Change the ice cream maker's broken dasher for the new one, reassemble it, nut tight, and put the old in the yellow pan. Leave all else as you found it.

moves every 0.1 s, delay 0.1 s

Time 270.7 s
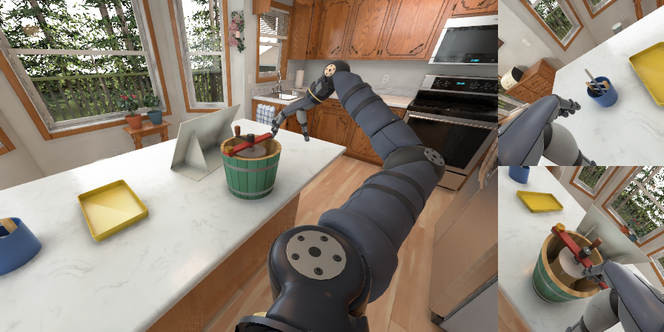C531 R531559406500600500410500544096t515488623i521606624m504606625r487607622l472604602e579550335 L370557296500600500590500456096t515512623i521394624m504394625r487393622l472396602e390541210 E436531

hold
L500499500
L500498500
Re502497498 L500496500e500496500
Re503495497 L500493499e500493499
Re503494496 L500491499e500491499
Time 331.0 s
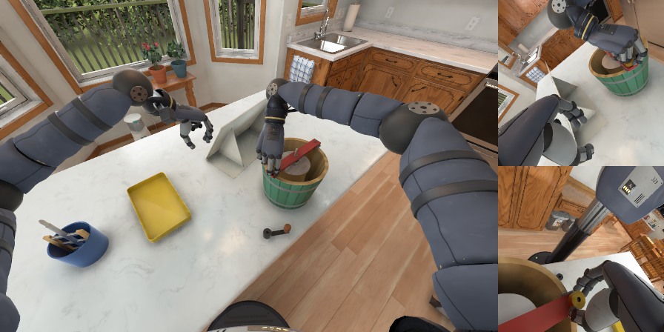C548 R513610351499600500489500401022t516527624i524564625m506564625r490543555l478542551e568552321 L456594362500600500426500433033t515477624i523429626m506429626r490460567l478461560e381567295 E498548

R500500500500485499500
hold
hold
Rt499511497i499494498m500496498
R500500499501503499500t500504499i499498499m500498499e501495500
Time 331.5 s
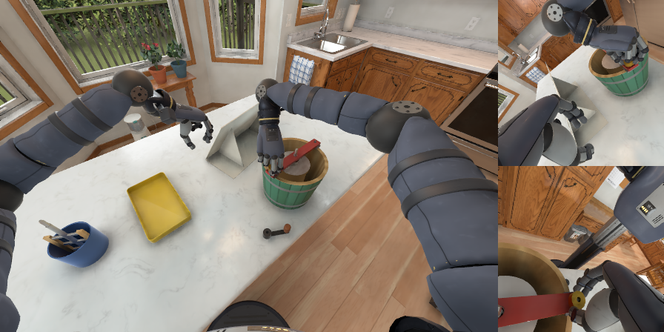C548 R513610351499600499509499400022t516527624i524564625m506565625r490543555l478542551e562552323 L456594362500600500426500433033t515477624i523429626m506429626r490460567l478461560e381567295 E498548

R500500499501515499500t500499500i500501500m500501500
R500500500501528499500t500498500i500502500m500502500
R500500500501541500500t500497500i500503500m500503500e532502493 Le500500500
R501501500500551500500t501496500i500504500m500504500
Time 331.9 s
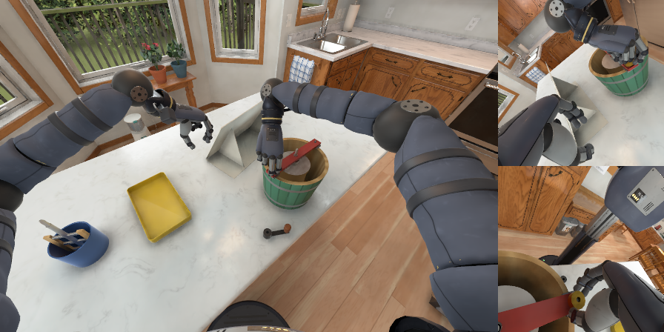C548 R513610351500600500488500401026t515525624i525566625m506566625r490543555l478542551e566551322 L456594362500600500426500433033t515477624i523429626m506429626r490460567l478461560e381567295 E498548

R502500500500555501500t500496500i500505500m500505500r500499502l500499501e549498484 Le500499500
R501499500500555501500t500498500r500498506l500498505
R501499499501556501500i499502500r500498504l500499504e548491477
R500499499501555500500r500499506l500500505
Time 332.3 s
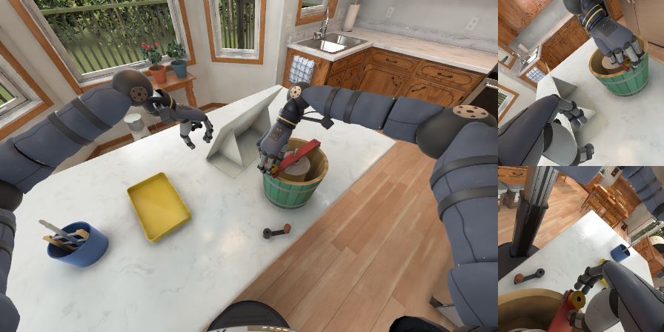C548 R513611351501600500428500430034t516521624i524570625m506570625r490542557l478541551e585551316 L456594362500600500426500433033t515477624i523429626m506429626r490460567l478461560e381567295 E498548

R500499499500550501500r500499505l501499504e531482479
R500499500501544501500l501499504
R500500500501539500500e511470487
R499499500501532501500r500500502e501467492
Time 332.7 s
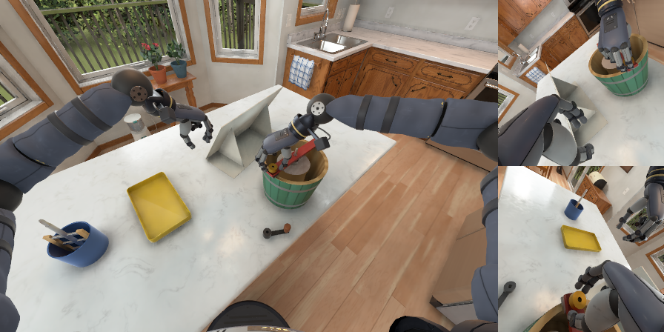C548 R513610351501600499400501500035t516521624i524572625m506571625r490540564l478539558e599543307 L456593362500600500426500433033t515477624i523429626m506429626r490460567l478461560e381567295 E498548

R499499500500526501500r500500501
R500500499500524500500e488466497
R500500499500524500500e485467498
R500500499500524500500e491482499
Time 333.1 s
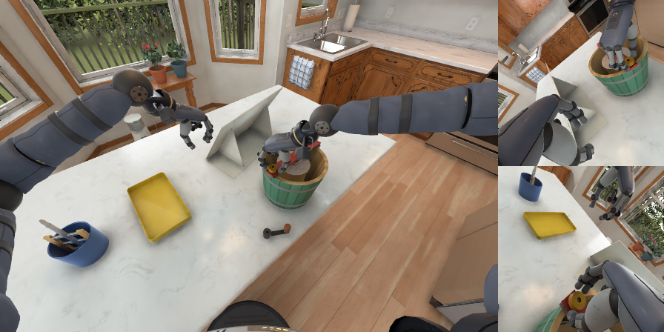C548 R513611352500600500413500548035t516521624i524572625m506571625r490540566l479539559e597529304 L456594362500600500426500433033t515477624i523429626m506429626r490460567l478461560e381567295 E498548

R500500499500525500500e500502501
R500499500500526500500
R501500501500526500500
R500500501500531500500
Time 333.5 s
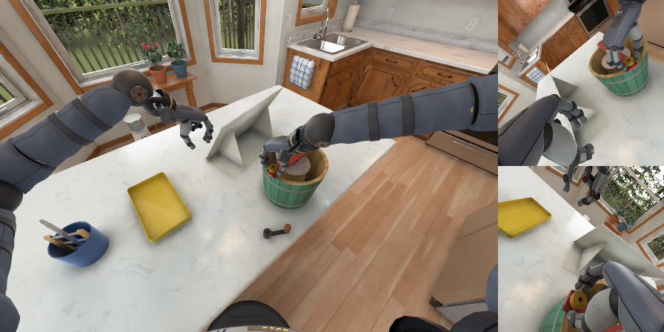C548 R513611351500600500436500577035t516521624i524572625m506571625r490540566l479539559e596527305 L456594362500600500426500433033t515477624i523429626m506429626r490460567l478461560e381567295 E498548

R499500500500542500500
R499499501500550500500e468503519
R499500501500554500500
R499500500500555499500e453498521
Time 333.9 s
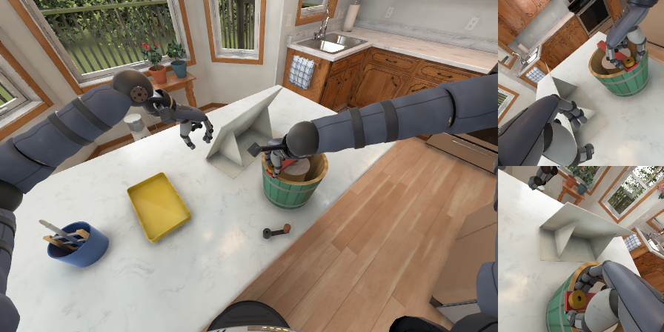C548 R513610351499600500489500599035t516521624i524572625m506571625r490540566l479539559e589529310 L456594362500600500426500433033t515477624i523429626m506429626r490460567l478461560e381567295 E498548

R500500500500556499500
R500500500500556499500e453505516
R500501499499556499500
R500500499499552499500
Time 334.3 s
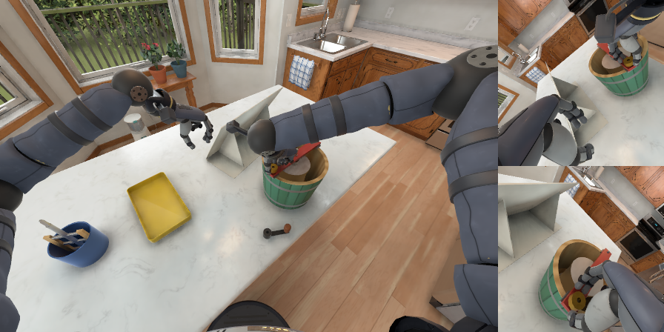C548 R514610352499600501565500576035t516521624i524572625m506571625r490540566l479539559e570530318 L456593362500600500426500433033t515477624i523429626m506429626r490460567l478461560e381567295 E498548

R500501499499544500500e474511507
R500501499499531500500
R500500499499515500500
hold
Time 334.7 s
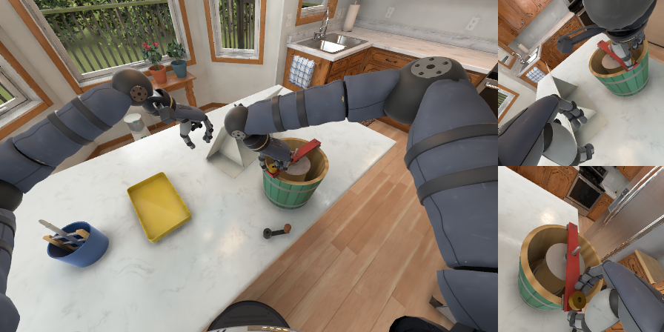C548 R514610351500600500598500521035t516521624i524572625m506571625r490540566l479539559e559535321 L456593362500600500426500433033t515477624i523429626m506429626r490460567l478461560e381567295 E498548

R500500499500501500500
hold
hold
R500500500500499500500t499505500i500495500m500496500
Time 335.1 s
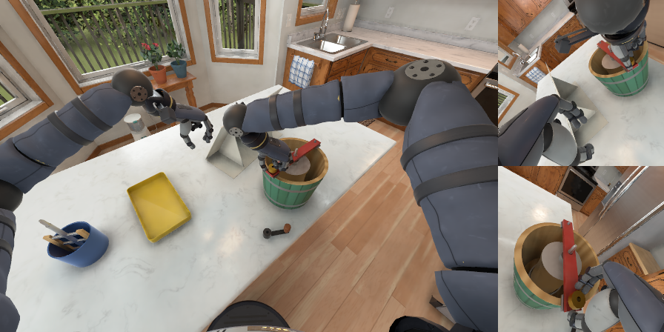C548 R513610351500600500599500517035t516521624i524572625m506571625r490540566l479539559e558535321 L456593362500600500426500433033t515477624i523429626m506429626r490460567l478461560e381567295 E498548

R500499500
R500499500500499500500i500495500m500496500
Rt500504500i500495500m500496500
R500500500500499500500t500504500i500495500m500496500
